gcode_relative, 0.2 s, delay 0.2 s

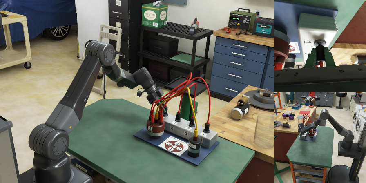R 733 -103 101, 16 -59 -79, 97 26 0, 20. Base. Camera -503 -879 904, 71 56 -43, 63 -78 2

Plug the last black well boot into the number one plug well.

G91 G1 X-0.1 Y0.0 Z-5.1 A0.0 B0.0 C0.0 S0.0
